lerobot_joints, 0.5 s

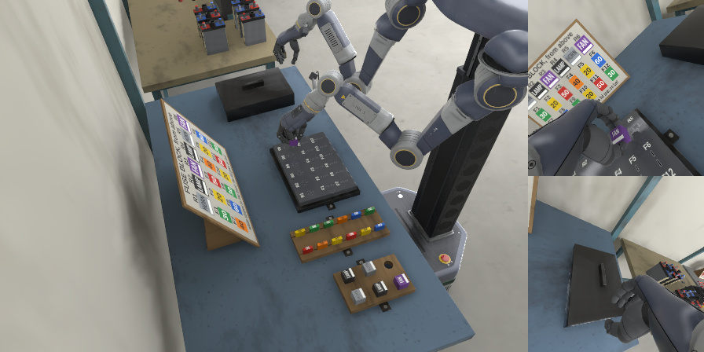R joints 19 27 29 117 -3 -105 -17, 383 -451 167, 0 1 -100, 83 -56 0, 30, tips 15 25 124, 21 69 125, 4 69 125, -12 70 122, -28 72 109. L joints -38 35 -9 83 -16 -87 34, 486 -109 100, 0 0 -100, -99 17 0, 23, tips 15 -28 124, 23 -66 125, 7 -65 125, -9 -41 57, -21 -40 52. Torso joints 589. Base. Camera 785 795 993, -13 -65 -75, -95 29 -8
{"right_j1.pos": 18.8, "right_j2.pos": 26.8, "right_j3.pos": 29.1, "right_j4.pos": 117.3, "right_j5.pos": -3.4, "right_j6.pos": -105.0, "right_j7.pos": -17.0, "right_grip.pos": 31, "right_thumb_x.pos": 14.9, "right_thumb_y.pos": 24.5, "right_thumb_z.pos": 124.3, "right_index_x.pos": 21.0, "right_index_y.pos": 69.4, "right_index_z.pos": 125.3, "right_middle_x.pos": 4.1, "right_middle_y.pos": 69.5, "right_middle_z.pos": 125.2, "right_ring_x.pos": -12.4, "right_ring_y.pos": 70.1, "right_ring_z.pos": 121.7, "right_little_x.pos": -27.8, "right_little_y.pos": 72.1, "right_little_z.pos": 109.1, "left_j1.pos": -37.7, "left_j2.pos": 34.7, "left_j3.pos": -9.3, "left_j4.pos": 82.9, "left_j5.pos": -16.3, "left_j6.pos": -86.6, "left_j7.pos": 33.7, "left_grip.pos": 24, "left_thumb_x.pos": 15.3, "left_thumb_y.pos": -28.0, "left_thumb_z.pos": 124.1, "left_index_x.pos": 23.5, "left_index_y.pos": -65.9, "left_index_z.pos": 125.1, "left_middle_x.pos": 6.6, "left_middle_y.pos": -65.5, "left_middle_z.pos": 125.2, "left_ring_x.pos": -9.5, "left_ring_y.pos": -40.9, "left_ring_z.pos": 57.5, "left_little_x.pos": -21.3, "left_little_y.pos": -40.3, "left_little_z.pos": 52.4, "t1.pos": 589.3, "forward.pos": 0.0, "left.pos": 0.0, "turn_left.pos": 0.0}

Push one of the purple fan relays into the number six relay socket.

{"right_j1.pos": 18.8, "right_j2.pos": 26.8, "right_j3.pos": 29.1, "right_j4.pos": 117.3, "right_j5.pos": -3.4, "right_j6.pos": -105.0, "right_j7.pos": -17.0, "right_grip.pos": 32, "right_thumb_x.pos": 15.0, "right_thumb_y.pos": 24.2, "right_thumb_z.pos": 124.4, "right_index_x.pos": 20.9, "right_index_y.pos": 69.6, "right_index_z.pos": 125.6, "right_middle_x.pos": 4.1, "right_middle_y.pos": 69.9, "right_middle_z.pos": 125.3, "right_ring_x.pos": -12.5, "right_ring_y.pos": 70.1, "right_ring_z.pos": 121.8, "right_little_x.pos": -27.8, "right_little_y.pos": 72.0, "right_little_z.pos": 109.1, "left_j1.pos": -41.5, "left_j2.pos": 39.3, "left_j3.pos": -9.5, "left_j4.pos": 71.2, "left_j5.pos": -21.7, "left_j6.pos": -84.2, "left_j7.pos": 46.4, "left_grip.pos": 8, "left_thumb_x.pos": 17.2, "left_thumb_y.pos": -48.5, "left_thumb_z.pos": 118.0, "left_index_x.pos": 22.3, "left_index_y.pos": -56.1, "left_index_z.pos": 122.4, "left_middle_x.pos": 6.0, "left_middle_y.pos": -54.5, "left_middle_z.pos": 121.2, "left_ring_x.pos": -10.4, "left_ring_y.pos": -42.1, "left_ring_z.pos": 55.8, "left_little_x.pos": -21.2, "left_little_y.pos": -41.2, "left_little_z.pos": 51.6, "t1.pos": 589.3, "forward.pos": -0.1, "left.pos": 0.0, "turn_left.pos": 0.0}
